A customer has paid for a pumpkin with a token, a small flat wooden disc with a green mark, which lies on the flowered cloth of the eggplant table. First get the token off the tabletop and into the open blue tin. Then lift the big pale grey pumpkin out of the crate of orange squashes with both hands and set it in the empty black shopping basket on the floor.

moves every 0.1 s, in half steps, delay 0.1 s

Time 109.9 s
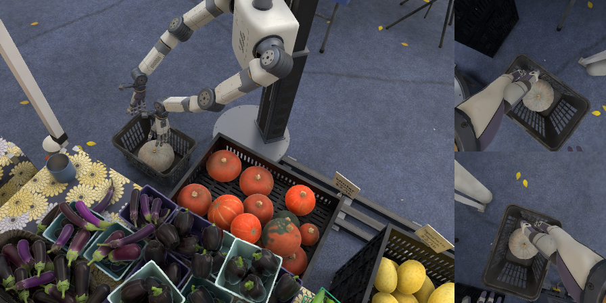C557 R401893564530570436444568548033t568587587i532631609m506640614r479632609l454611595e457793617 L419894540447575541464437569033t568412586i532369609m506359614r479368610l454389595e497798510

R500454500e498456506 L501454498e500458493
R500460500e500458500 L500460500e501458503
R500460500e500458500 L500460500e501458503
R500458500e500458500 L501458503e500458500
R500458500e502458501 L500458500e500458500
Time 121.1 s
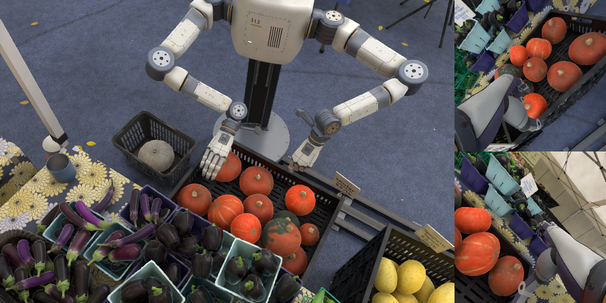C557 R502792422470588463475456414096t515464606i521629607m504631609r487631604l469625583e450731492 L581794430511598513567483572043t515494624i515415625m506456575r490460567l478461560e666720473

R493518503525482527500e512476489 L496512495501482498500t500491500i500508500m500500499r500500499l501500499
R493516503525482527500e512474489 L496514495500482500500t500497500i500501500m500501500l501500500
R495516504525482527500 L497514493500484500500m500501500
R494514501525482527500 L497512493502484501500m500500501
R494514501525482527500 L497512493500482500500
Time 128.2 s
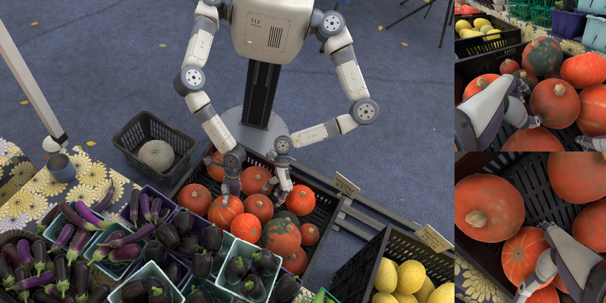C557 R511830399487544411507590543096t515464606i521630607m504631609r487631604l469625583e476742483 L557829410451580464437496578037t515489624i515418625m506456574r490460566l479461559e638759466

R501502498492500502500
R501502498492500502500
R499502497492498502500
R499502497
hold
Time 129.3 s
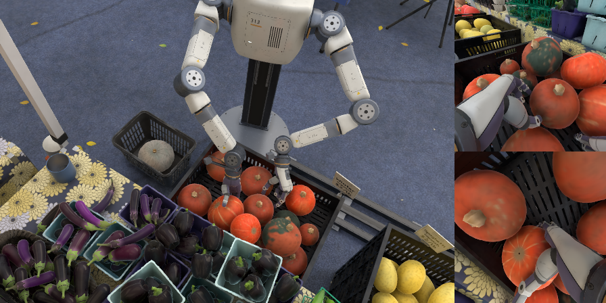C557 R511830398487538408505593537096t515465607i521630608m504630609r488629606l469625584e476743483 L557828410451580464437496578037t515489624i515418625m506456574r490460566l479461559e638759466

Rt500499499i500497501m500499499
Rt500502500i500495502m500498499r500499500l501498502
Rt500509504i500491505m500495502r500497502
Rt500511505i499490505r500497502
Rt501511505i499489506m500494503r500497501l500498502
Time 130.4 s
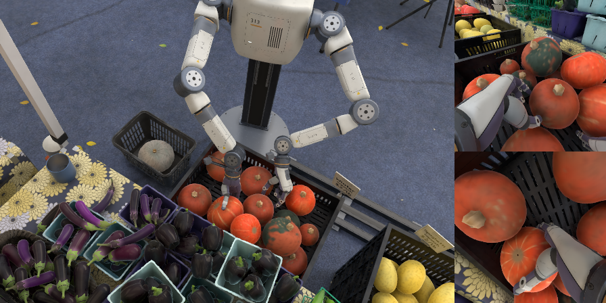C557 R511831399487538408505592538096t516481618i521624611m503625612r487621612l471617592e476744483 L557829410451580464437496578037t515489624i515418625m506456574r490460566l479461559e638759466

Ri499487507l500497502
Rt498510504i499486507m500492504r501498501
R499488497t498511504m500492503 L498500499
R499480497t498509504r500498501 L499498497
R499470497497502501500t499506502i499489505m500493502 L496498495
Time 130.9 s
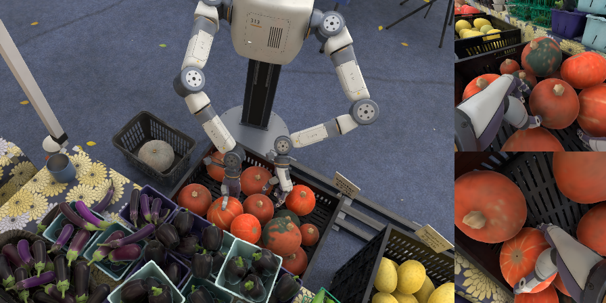C557 R510831399487539409505592538096t515482619i522623613m504624614r488620613l472613595e476743483 L557829409451580464437496578037t515489624i515418625m506456574r490460566l479461559e638759466

R499462497496502499500t500502500i498490505m500493502 L493498495
R501460496495502497500t500498499i498491504m500494502 L489498495500504500500
R496466495496502495500t501486494i498497502m500498503r500502499l500504497 L490500490500506500500
R494474491495502497500t501489495r500503499 L494500491500506500500t500501500
Ri498493504m500494504
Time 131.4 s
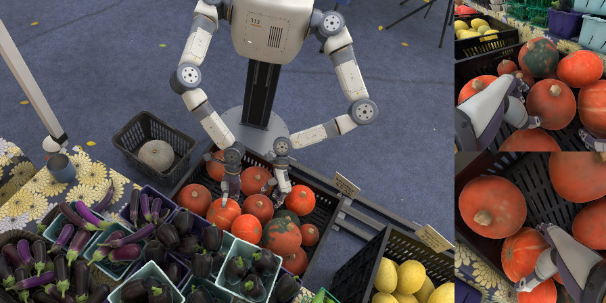C557 R510825399486538408507593537096t514482619i523625612m504625613r488620613l472614594e473739483 L555828408451580466439496579037t515489624i515418625m506456574r490460566l479461559e637759465

Ri498490506m500490505
Ri497488507m500488506r500498501
R500500500500500500500i497486507m500487506r500498502 L500500500
Ri497485507m500485506 Lt501500500
Ri497485507m500485506
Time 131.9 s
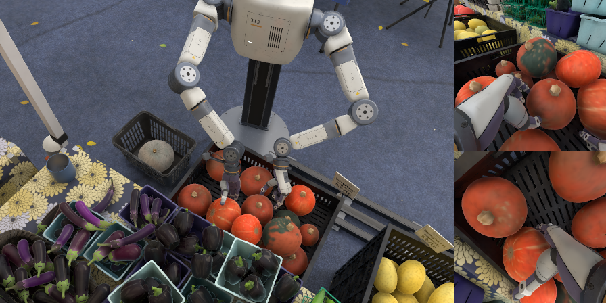C557 R510824400487538409508592537096t515474615i522626612m504626614r488622612l472617592e471739483 L555828407450580466440496580038t515490624i515418625m506456574r490460566l479461559e637759465

Ri497486506m500487505r500499500 Li499499500
Ri497486506m500487505
R500494490t500494496i497497499m501497498r500510491l498506493
R499494484501502498500t500490492i497499496m501500495 L497500498500498500500
R498496479508502496500i498501496m501500495l498507492 L496500495i501500500
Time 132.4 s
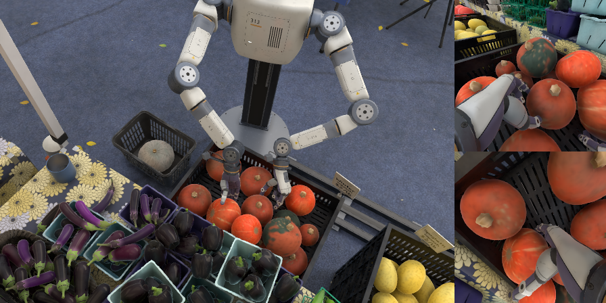C557 R510825400487540409508592539096t515469612i521624611m504624613r488628607l470622587e472739483 L555828407450580466440496580038t515490624i514417625m506456574r490460566l479461559e637759465

R496504478516504494500t500495495i498500497m501501496 L495500494500496500500t500499500
R496508478520504492500t500498497i498499499m501500498 L496500495i501501500
R495512479520504492500i498499500m501500499 L495500494500496500500
R496512481520504492500t500499499i498499501m501500500 L496502492
R498514482519504494500m500500501 L496500492500496500500
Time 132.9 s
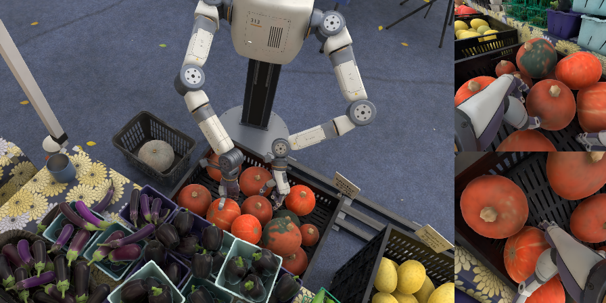C557 R508827395487555418514583554096t515464606i521628606m504629607r488631605l469625583e478742482 L554828406451580465437496578038t514490624i515417625m506456574r490460566l479461559e635759465

R499514484516502494500i498499502 L495500494500496500500t502498500
R500516490512502494500m500499502 L493500493500496500500
R499512494508502496500 L493502493500496500500
R501510496505502496500m500499502e524520504 L496500492
R499508497504502498500i499498502e518518502 L496502492t503497501
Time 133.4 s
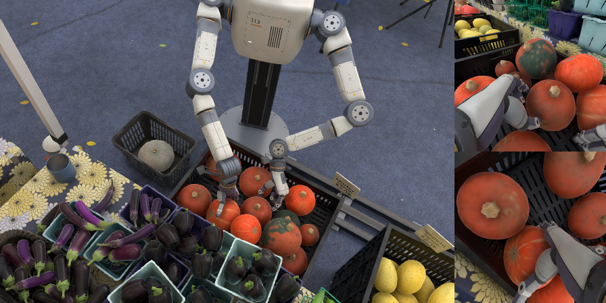C557 R508829393488564424518577562096t515464606i520630607m505630608r488631605l469625583e487747482 L553828405452580464435496576039t513491624i515417625m506456574r490460566l479461559e633760464

R501508498m499500501 L496502492500498500500
Ri500498502m499500501 Lt504495501
R501506498 Lt503496500i500502500
Rm500500499 Lt503491500i501508500m500500498r500499499l500500499
Rt500502502i500499501m500497502r500497502l501498503 Lm500500497r500499498l500500498
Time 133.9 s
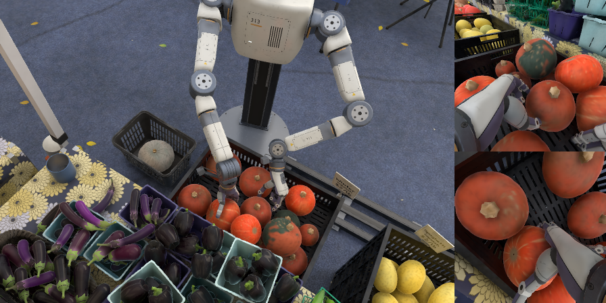C557 R508830393488565425519576562096t515464606i520629608m504630609r488631605l469625583e488748483 L553828405452580463435496576040t512492624i515418625m506456574r490460566l479461559e632760464

Rt500509509i501500500m500488510r500488510l503490511 Lt503492500m500500497r500500497
Rt500512510m500489510r500488510 Lm500500497r500500497l500499498
Rt500511508m500501498r500488509l502489510 Ll500499498
Rt500507505i500499501m500498500r500498501l500499501 Lt503491500m500500498r500499498
Rt500511505i500492505m500490503r500498500
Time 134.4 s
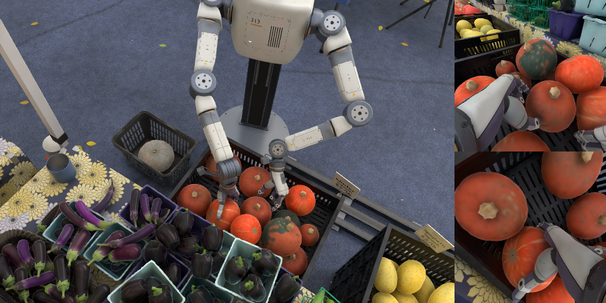C557 R508830394488565425519575563096t515474615i521629608m504627612r487623613l472614595e488748483 L553828405453580463434496575040t512492624i515419625m506456570r490459562l478460556e632760464

Rt501523508i500485508m500483507r501496501 Lm500500498r500499498l500500499
Rt501532509i499481508m500480506r501491504
Lm500500498l500500498
Rt499530508i499480509m501478507r501491504l500498502 Lm500500498r500500498
Rt498529508 Ll501499498
Rr501490504 Lt503492500m500500498r500499498
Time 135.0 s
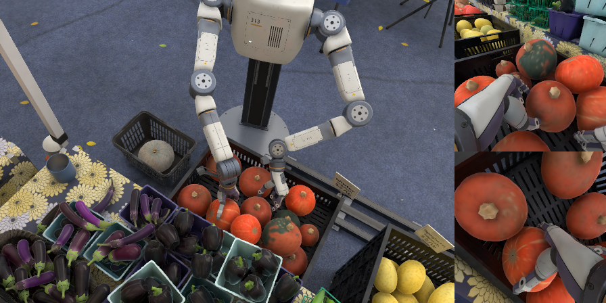C557 R508830394488565425519575563096t517481618i521624611m503625614r487621613l471616593e488748483 L553828405453580463434496575040t512492624i515419626m506456567r490459560l478460554e632760464

Li501506500
Li501505500
R497504493496500502500 Lt503493500
R497504493489500505500t498527507m501477507
R498504496481500506500e462502506
R498504499474500509500 Lt503494500i501504499m500500501
R498502499469500510500t496526507r502490504e454504510 Lr500500501l500500501
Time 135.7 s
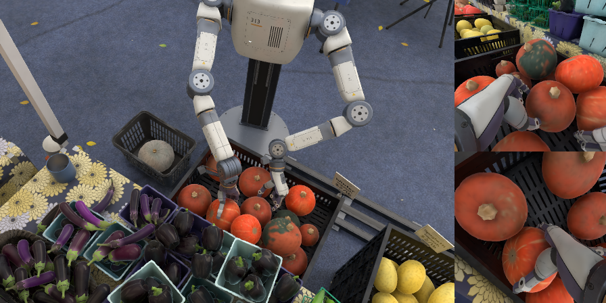C557 R508830394487560421517580558096t517482619i521624611m503624615r487621613l471615595e482748484 L553828405453580463434496575040t512492624i515419626m506456565r490458558l479459553e632760464

R501500498469500510500 Li501503500
R500496500467500509500 Lt503494500m500500501r500501501l500501501
R500490500467500509500 L495502497t503495500i501502500m500500502r500501501l500501501
R501484498469500510500t497525506m501476506r501489504
R503478499470500508500 L493502495r500500501l500500501
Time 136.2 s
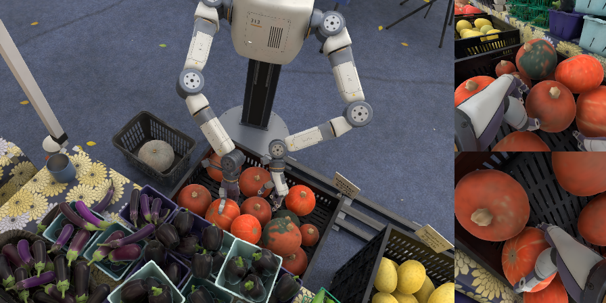C557 R508830395483540410510592539096t515483619i522624611m504625615r488621613l471615595e476748485 L553828404453580463434496575040t512493624i515419625m506456567r490459560l479460554e632760464

R498474499473500508500 L493502495m500500501
R497470498477500506500 L492502497r500500501
R495474497482500505500t497523506m501475506r501488505 L492502497l501500501
R496480495488500504500 Lm500500501
R497486493t498522506r501487505 Lr500500501
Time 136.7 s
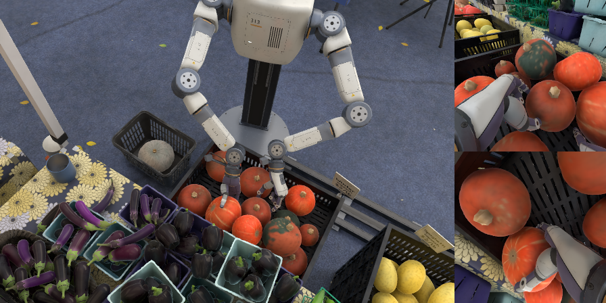C557 R509825396481522404505598521096t514483619i522624611m504625615r488621613l471615595e473748486 L552828404453580463434496575041t513493624i514418625m506456569r490459561l478460555e632760464

hold
R497490493
hold
Rt500522506i498481507m501474506r501486505
R496484495 L492502497
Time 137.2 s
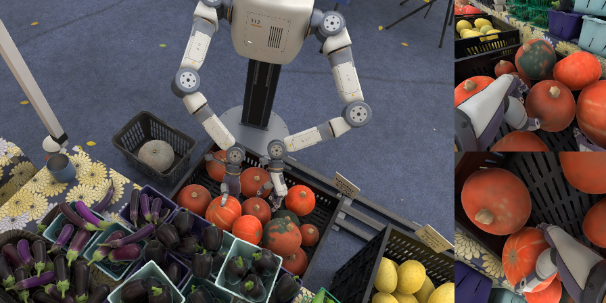C557 R509824396481520404504598519096t514482619i522624612m504624615r488621613l471615595e472748486 L552828404453580463434496575040t513493624i514418625m506456569r490459562l479460556e631760464

R493472495498500499500 L489502495500504500500
R489462498499500497500 L483502493500510500500
R486458500502502497500 L477502491499514502500
R481458499503502495500 L472502488499518502500i502504501
R478460500505502493500 L470502487499520502500
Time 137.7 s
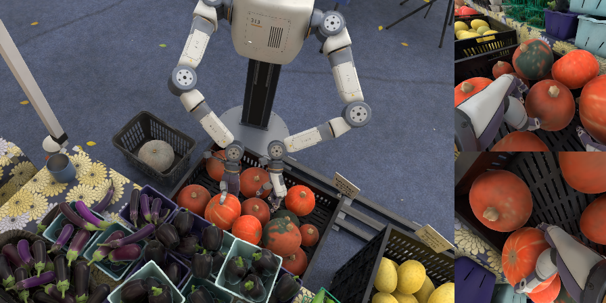C557 R507819396481522404506597521096t515481618i522623612m504623616r488620614l471615595e467744486 L550828403451580465438497579040t513492624i513417625m506456569r490459562l479460556e631760463

R477460499505502493500 L469502486502520501500t502495501i502505501m500500499r500500499e488490489
R478462497506504492500t500522507i497482507m501475506r501487505 L465502488502516501500t503494500i502507500l500500499e481492489
R476466496506502492500 L462502488t503491501i502508500m500500498r499500498e475496490
R476468496506502492500 L462502491499506502500t503490500
R478470497503502492500 L465502491i501506500
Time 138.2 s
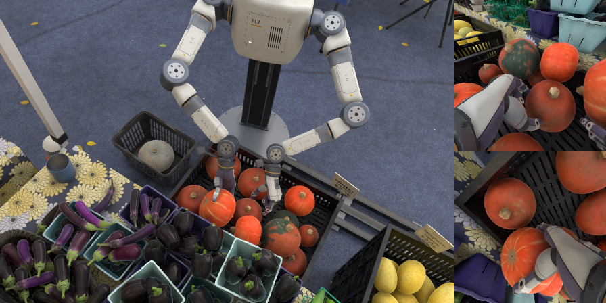C557 R502812396481528406512596526096t517481618i521622612m504622617r488618615l471615595e462739487 L543828401447580471448496585041t512493624i514419625m506456568r490459561l479460555e628759462

R483472496502502494500t496524506r501487505 L468502493t503491500i501506500
R489482498502500497500 L477502491
Lt503492500i501504500m500500499r500499499l500500499
R497496501t494524507i499484506m502477505r502491503 Lt503493500i500501500
Lt502497500i500495500m500500502r500500502l500500501
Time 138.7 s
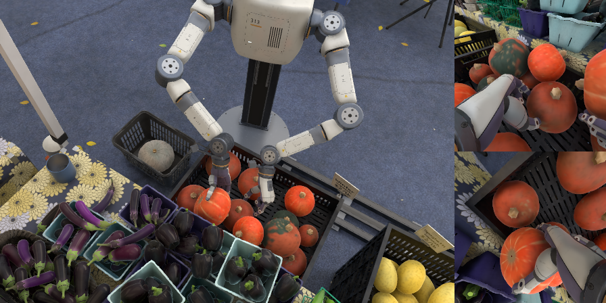C557 R498807395482532407516594530096t518480618i521621613m504621617r487617616l471615595e458735488 L537828399446580472449496586035t513490624i515424625m506456567r490459560l479460555e623760461

Lt502501500i500493500m500500506
Lm500500506
R502494501501500498500t496524507r501489504 L497500501m500500505r500500502l500500502
R501492503504500498500 L495500497t501501501r500500502
R501492503505498496500 L493498495r500500502
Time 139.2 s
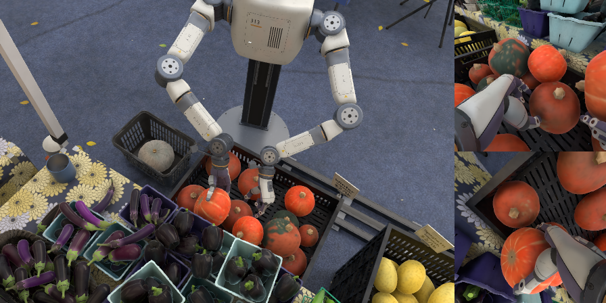C557 R498808395482534408517594531096t515480618i522621613m504622617r488618615l471615595e458735488 L537828399446580472449496586037t515489624i515418625m506456573r490459562l478460556e622760461

Lr500500502l500500502
R499496502500500500500 Lt502498500
Ll501500501
Lr500501501
R501494503500500500500 L502498501500500500500t502497500l501501501
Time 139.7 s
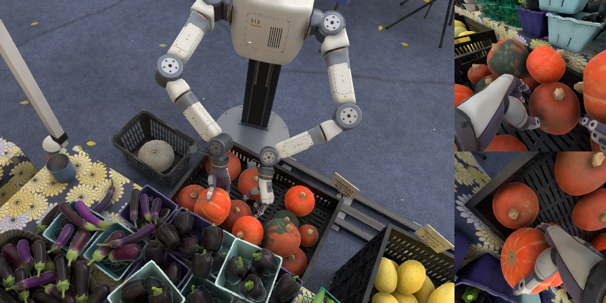C557 R498808395483536408517593533096t515480618i522621613m504622617r488618615l471615595e458735488 L536828398446580472449496586039t514491624i515417625m506456574r490459565l478460558e622760460

Lr500501501
L500498500t502496500
Rt498525507i497485506m501476505r501488504 Lt502496500
hold
hold
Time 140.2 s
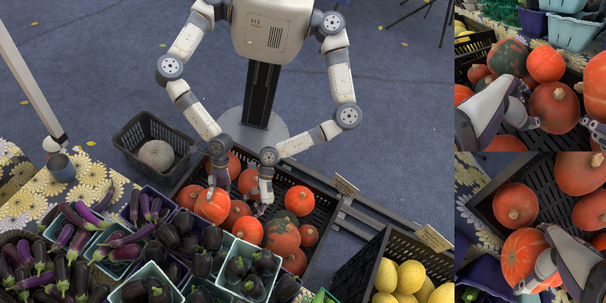C557 R498808396482536408517593534096t515480618i522621613m504622617r488618615l471615595e458735488 L536828398446580473449496586038t515490624i515417625m506456574r490460566l479461559e622760460

R501494503501500498500 L497498498t502496500
R501492503504498498500 L495498494
R499490502507498497500 L494498491t503496500
R499492502508498496500 L494498491
R501498503507500497500 L494498491t503495500
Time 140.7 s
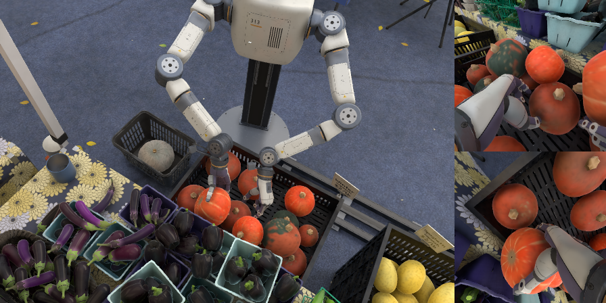C557 R498807396484540410518591537096t516480618i521621613m504621617r488618615l471615595e458734488 L536828397446580473450496586039t514490624i515417625m506456574r490460566l479461559e621760460

R502504504504500498500
R502506504 L499498494t504494500
R504506505
R504504505 Lt504493500
R504504505
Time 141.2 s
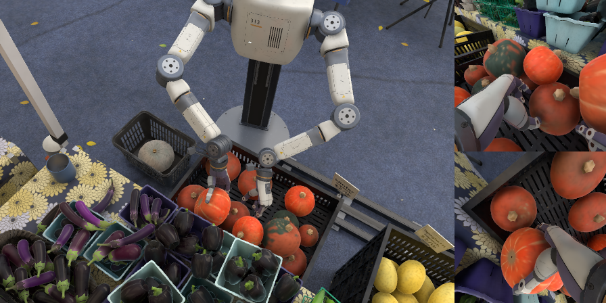C557 R498810396484543411519589540096t516480618i521621613m504621617r488618615l471615595e459735488 L535828397446580473450495586039t514491624i515417625m506456574r490460566l479461559e620760460

R502500504m501475505 Lt505492500
R501502503
hold
Lt505492500
Lt505492500
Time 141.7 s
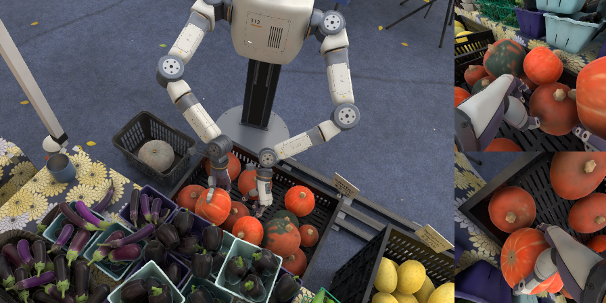C557 R499810397484543411519590540096t516479618i521621613m504621617r488617616l471615595e459736488 L535828397446580473450496586038t514490624i515417625m506456574r490460566l479461559e620760460

hold
Lt505491500
hold
R500500500
R500506500t498514505i499493503m501487504r501494502
Rt500501500i500499500m500499500r500499500
Rt499499499i500502498m500502498r500502498l500502498 L501500496t506492500
Rt499497498i500505496m500504496r500505497l500504496
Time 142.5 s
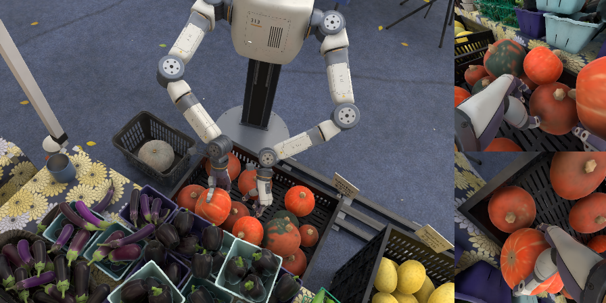C557 R499811397484543411519590539096t516477617i521621613m504621617r488617615l471615595e460736488 L535828397446580473450496586037t515489625i515417625m506456574r490460566l479461559e620760460

Rt499493495i500506496m500510491r500509493l499507493
Rt499488490i500506496m500510491r500512490l498509490
Rt501491492i500504497m500506494r500508493
Rt501494494i500503498m500501498r500505496 Lt505492499
Rt501496495l499503496
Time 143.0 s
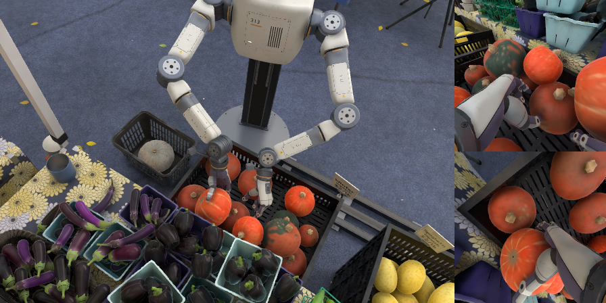C557 R499811397484543411519590540096t514466608i521628608m504632608r488629606l470622587e459736488 L535828397446580473450496586037t515489625i515417625m506456574r490460566l479461559e620760460

Rt500498498r500501499
hold
Rt500500501
hold
R502500501 Lt504493500
R501498506
R500496510
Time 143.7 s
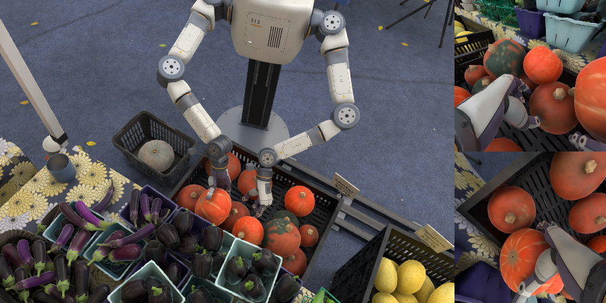C557 R499811397485543411519590540096t515463606i521630607m504631608r488631604l470623586e459736488 L535828397446580473450496586037t515489624i515417625m506456574r490460566l479461559e620760460

R499490519
R498484530
R494476540
R490470549
R486468549
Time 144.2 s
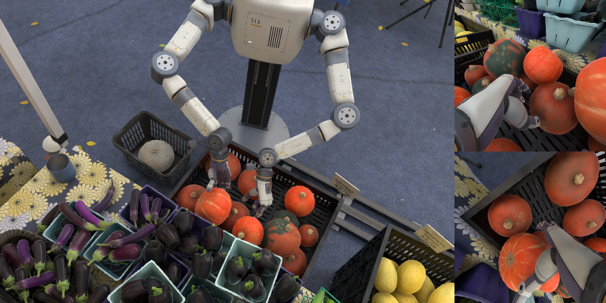C557 R498806406485543411519590540096t515463606i521630607m504631608r488631604l470623586e452733491 L535828397446580473450496586037t515489624i515417625m506456574r490460566l479461559e620760460

R488472538
R491482523
R498492511
hold
hold
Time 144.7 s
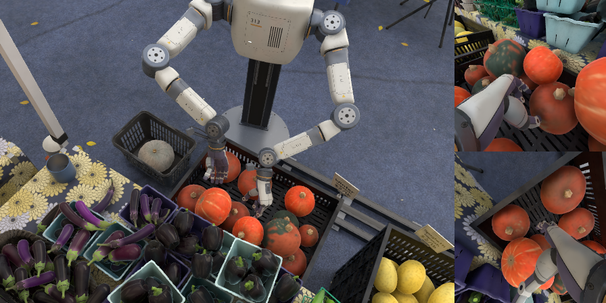C557 R496802412485543411519590540096t515463606i521630607m504631608r488631604l470623586e446730494 L535828397446580473450496586037t515489624i515417625m506456574r490460566l479461559e620760460

Lt504494500
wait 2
L502500497
L503500499
L504500501
L506500502t503494500
L508500503t502495500
L508500503t501496500
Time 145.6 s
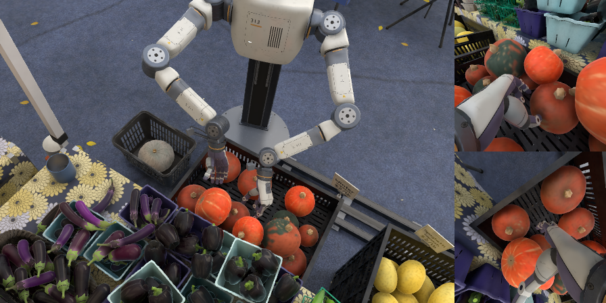C557 R496802412485543411519590540096t515463606i521630607m504631608r488631604l470623586e447730494 L535828397446580472450496586035t517487625i515417625m506456574r490460566l479461559e620760460

L505500503t500498500
Lt499501500
Lt498504500
Lt498505500
Lt498504500
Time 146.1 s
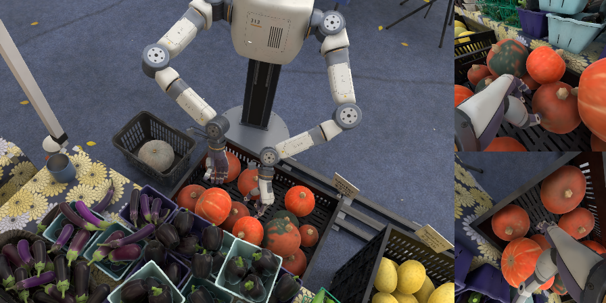C557 R496802412485543411519590540096t515463606i521630607m504631608r488631604l470623586e447730494 L536828398446580472449496586034t517486625i515417625m506456574r490460566l479461559e622760461

R503502495 L503490502499504497500
R509506487494498501500 L512474504497508493500
R514510480492496502500 L519458504495514489500e531466490
R518512478489496502500 L522452503494516488500e537460489
R516510480490496500500 L517450500494518488500
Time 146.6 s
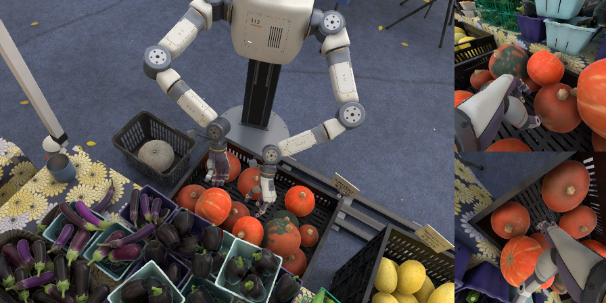C557 R498803409486539409518591537096t515463606i521630607m504631608r488631604l470623586e449732493 L539822398449582474455500589037t515489625i515417625m506456574r490460566l479461559e627754459

R512510482492498502500 L513458495495518487500
R509506484493498503500 L507462486493518485500
R508506488494498501500 L504470483495518487500
R507506490496498499500 L502470480495518487500
R507504490494498501500 L502470480495518487500
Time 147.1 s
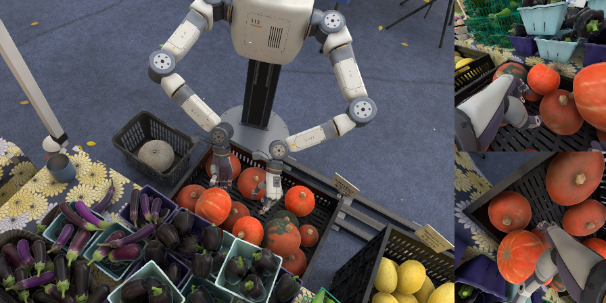C557 R501805405487533407517594531096t515463606i521630607m504631608r488631604l470623586e452735491 L542813396455586477470510595037t515489625i515417625m506456574r490460566l479461559e631747457

R508504488 L502470480494518488500e502466489
R508506491496498502500 L502470480492518487500
R508504491496498499500 L504472481495518487500
R506504492496498499500 L501476484496516488500
R503502492 L501482488496510492500
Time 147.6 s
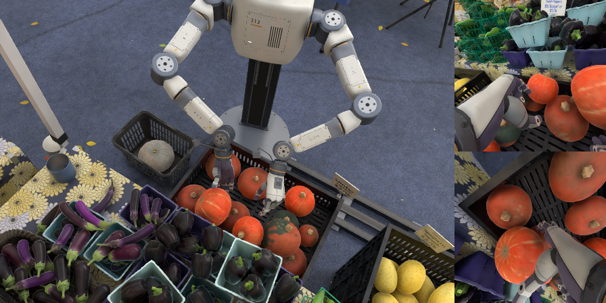C557 R503806402488529405516595527096t515463606i521630607m504631608r488631604l470623586e454736491 L543805391461590479487517598037t515489625i515417625m506456574r490460566l479461559e631739455

R502502497499500502500 L499490494
hold
hold
hold
Lt500502500i500497500m500500501
Lt500513500i501485498m499496513r500501505l500500501
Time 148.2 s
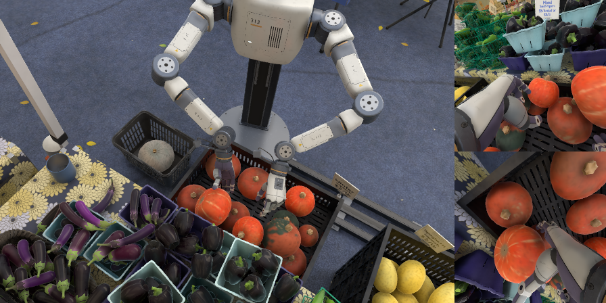C557 R503806401488528405515595527096t515463606i521630607m504631608r488631604l470623586e455736490 L543804390463590479490519598037t515489625i515417625m506456574r490460566l479461559e631738454

Lt499529496i503472493m498475534r499491529l501501515
Lt499539487i505464487m498436538r496455548l497480540
Lt499534483i505468484m499421521r496421537l492438539
Lt498521486i503479488m500441502r499419510l489416510
Lt501508492m500473494l492436489
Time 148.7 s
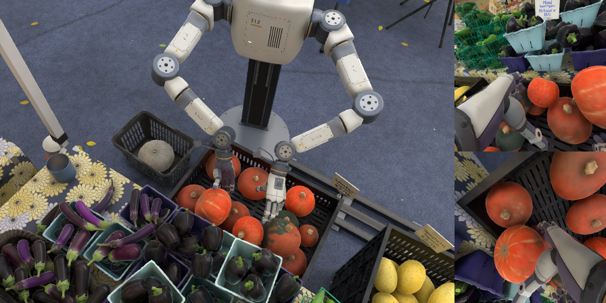C557 R503806401488528405515595527096t515463606i521630607m504631608r488631604l470623586e455736490 L543804390463590479490519598096t514533610i520374609m504380613r486390614l471407605e631738454

Lt501503496m500489495r501480491l499472483
Lr500494496l501492491
R498498499 Ll501495494
R498496496
R497496493
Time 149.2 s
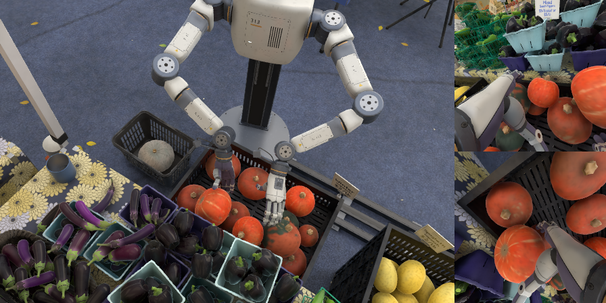C557 R503806401488529405515595527096t515463606i521630607m504631608r488631604l470623586e455736490 L543804390463590479490519598096t515536606i521370608m504370608r487370605l470376585e631738454

R498496492
R498496492
R499494494
R499494494
R499496494
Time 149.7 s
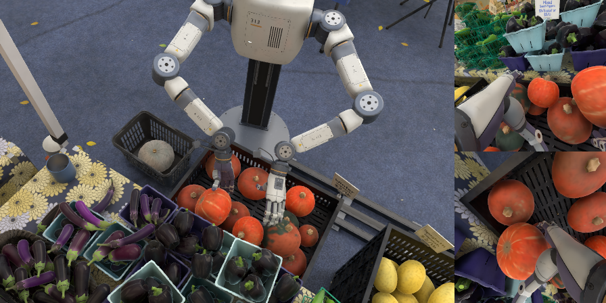C557 R503805399488529405515595527096t515463606i521630607m504631608r488631604l470623586e455736490 L543804390463590479490519598096t515536606i521370608m504370608r487370605l469375583e631738454

R499496494
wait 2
Ri500496503
hold
Ri500495503 L499500497500502500500t500496504i500508506m500506505r500506505l502505506
L495500487499506497500t500488510i500512509m500512510r500512510l503509510
